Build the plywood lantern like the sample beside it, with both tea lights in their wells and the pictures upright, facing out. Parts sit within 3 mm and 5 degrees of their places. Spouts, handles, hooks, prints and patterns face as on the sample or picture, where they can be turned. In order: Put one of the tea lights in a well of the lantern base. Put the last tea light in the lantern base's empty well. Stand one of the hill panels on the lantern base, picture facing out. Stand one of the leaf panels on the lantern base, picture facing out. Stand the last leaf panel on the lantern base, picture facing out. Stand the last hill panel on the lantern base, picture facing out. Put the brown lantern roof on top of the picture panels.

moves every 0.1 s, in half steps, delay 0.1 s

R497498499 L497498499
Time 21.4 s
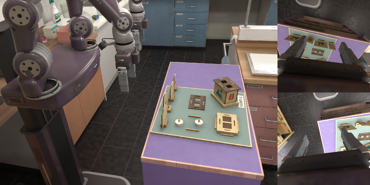C533 R484612439500600500523500597094e435505432 L494611529500600500522500598094e448502523

B500500497
B500502491
B501503482
B501505472
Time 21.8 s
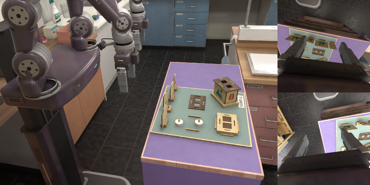C533 R483612438500600500525500597094e435505432 L495611527500600500524500597094e448502522

B501506464
B501508456
B502509448
B502510441
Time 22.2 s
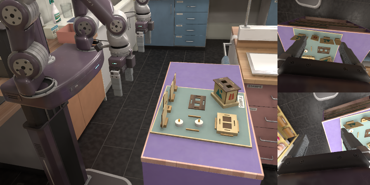C533 R479612432500600500536500593094e431505431 L502611519500600500535500594094e454502520

B502511435
B503511430
B503512425
B503513422
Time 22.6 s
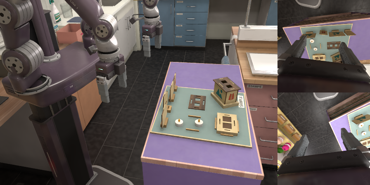C533 R471612422500600500554500584094e424505431 L510611503500600500554501584094e463502514

B503514420
B503514420
B503513419
B503513420
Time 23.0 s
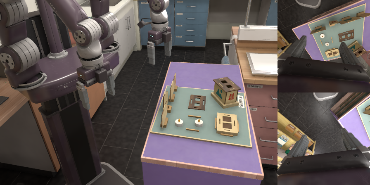C533 R458612413500600500573500569094e415505433 L516611482500600500572501569094e473502504

B503513422
B503513425
B502512430
B502511435
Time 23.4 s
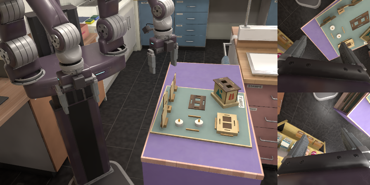C533 R446612408500600500585500552094e407505437 L517611463500600500585500553094e480502492

B502510441
B502509448
B502507456
B501506464
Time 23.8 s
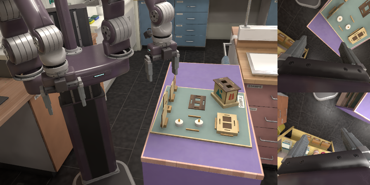C533 R434612405500600500594500534094e402505441 L514611446499600500594501535094e484502482

B501505472
B500503481
B500501491
hold
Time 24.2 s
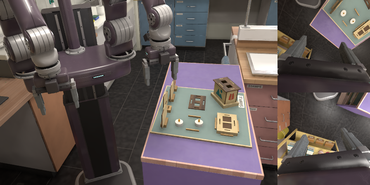C533 R429612405500600500596500527094e400505444 L513611439499600500596501527094e485502477

hold
hold
hold
L504514509500504500497
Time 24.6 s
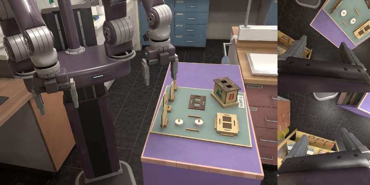C533 R429612405500600500596500527094e399505444 L512611439500600500596501527094e485502477

L511534517500510500491
L520560528500516500500
L529582540500520500491
L537600547499526498500
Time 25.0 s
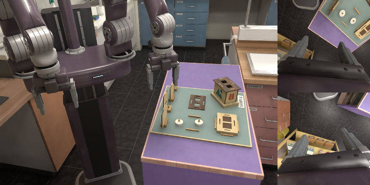C533 R429612405500600500596500527094e399505444 L516621443499600500598501519076e490505473

L538608551499530498492
L539612553499530498500
L540612555499528498492
Re500498500 L540612555499530498500e594600496
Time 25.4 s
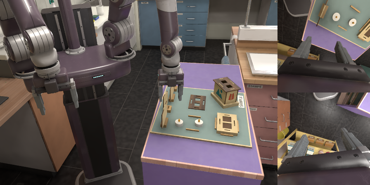C533 R429612405500600500596500527094e399505444 L525645454499600500600501497060e509518465

Re502498499 L538612551499530498493e569608519
Re502498499 L532604547499526498500e542606534
Re502498499 L529590540499522498500e521592539
Re502498499 L520564527499514498500e505568528
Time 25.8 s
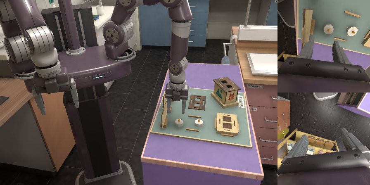C533 R429612405500600500596500527094e399505444 L533669465499600500597501477053e526540467

Re502498499 L510540513499508498500e496544517
L505516502e494520507
Le494506502
L500498500
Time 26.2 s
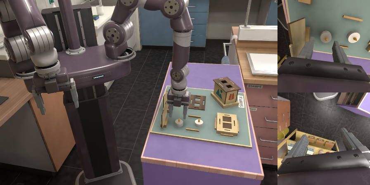C533 R429612405500600500596500527094e400504443 L535677468499600500596501472053e528551471

hold
L499500503
L503508501
L506518500
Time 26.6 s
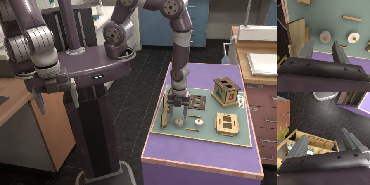C533 R429612405500600500596500527094e400505443 L536678468500600500596500472053e528551471

L507532501
L503540503
L501534502
L499524503
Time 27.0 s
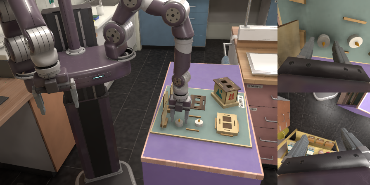C533 R429612405500600500596500527094e400505443 L537685468499600500596501472053e529558471

hold
L498500501
hold
L498498501500500500481
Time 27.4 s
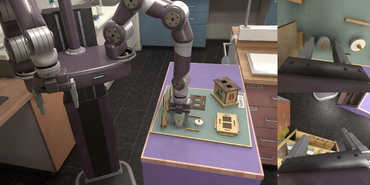C533 R429612405500600500596500527094e400505443 L537688468500600500596500472053e529561472

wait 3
L498498501500500500497
L498498501500500500497
hold
hold
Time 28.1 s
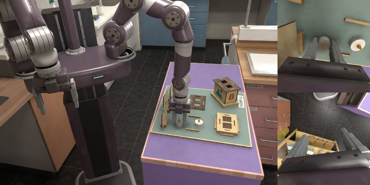C533 R429612405500600500596500527094e400505443 L537688468499600500596501472036e530561471

hold
hold
L496496502
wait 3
L497484499
L500466500
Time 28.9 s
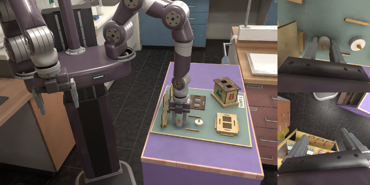C533 R429612405500600500596500527094e400505443 L537687468499600500596501472036e529561472

L514446496
L527436493
L542454491
L554478489
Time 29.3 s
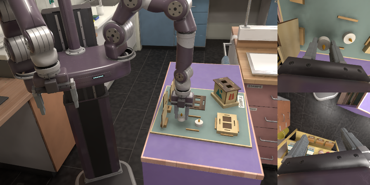C533 R429612405500600500596500527094e400505443 L540677467500600500596500472036e532551471

L557492487
L566496486502500499500
L587502481
L607506475
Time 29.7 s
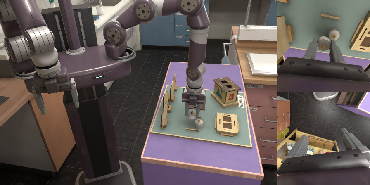C533 R429612405500600500596500527094e400505443 L553675465499600501596501472036e542549468

L612508473
L610510474
L597512479
L576514484
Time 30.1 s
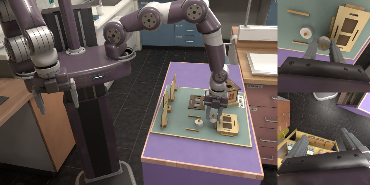C533 R429612405500600500596500527094e400505443 L576677459498600501596502472036e547557469

L546516492
L523516497
L508508499
L500502500
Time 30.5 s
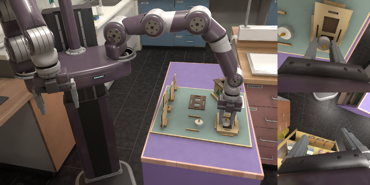C533 R429612405500600500596500527094e400505443 L587680457498600500596502472036e550567469

hold
L499498503499500498500
hold
hold
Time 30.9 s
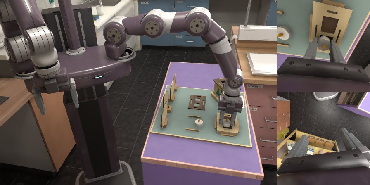C533 R429612405500600500596500527094e400505443 L588681457500600500596501472036e550568469

L503498497
L507500495
L505502496
L500504500
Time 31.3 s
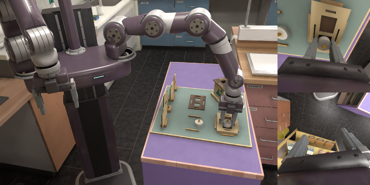C533 R429612405500600500596500527094e400505443 L589682456500600500596500472036e550568469

L496506502
L497508503
hold
hold
